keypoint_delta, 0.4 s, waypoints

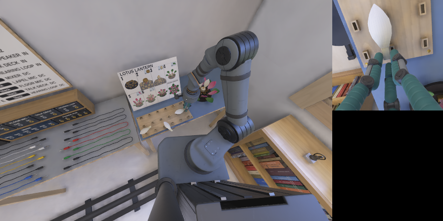R 150 706 410, 0 100 -2, -79 1 61, 17. Base. Head -4 61. Camera 759, 0 88 48, 100 0 0

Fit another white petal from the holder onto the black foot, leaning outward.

R513486552507500511503501481 B500500500 E499500
